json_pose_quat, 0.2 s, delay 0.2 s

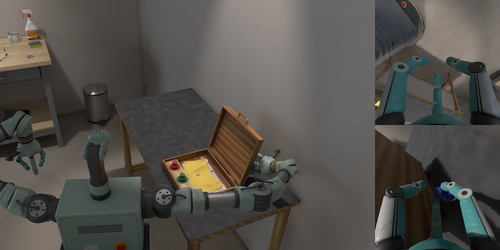R 431 -676 104, 75 43 -50, -43 -25 -86, 32, tips 0 -34 147, 18 6 150, -18 6 150. L 332 335 219, -1 0 -100, 9 100 0, 42, tips 0 29 147, 25 -15 147, -25 -14 147. Base. Camera -828 -202 1217, 82 -9 -56, -9 -100 3
{"right": {"position": [0.431, -0.676, 0.104], "rotation": [0.431, -0.751, 0.432, -0.251], "gripper": 0.032, "thumb": [0.000, -0.034, 0.147], "index": [0.018, 0.006, 0.150], "middle": [-0.018, 0.006, 0.150]}, "left": {"position": [0.332, 0.335, 0.219], "rotation": [0.003, -0.047, -0.999, 0.000], "gripper": 0.042, "thumb": [0.000, 0.029, 0.147], "index": [0.025, -0.015, 0.147], "middle": [-0.025, -0.014, 0.147]}, "base": [0.000, 0.000, 0.000]}

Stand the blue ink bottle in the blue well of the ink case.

{"right": {"position": [0.335, -0.682, 0.140], "rotation": [0.439, -0.791, 0.372, -0.207], "gripper": 0.017, "index": [0.002, 0.004, 0.144], "middle": [-0.003, 0.004, 0.144]}, "left": {"thumb": [0.000, 0.028, 0.147]}}
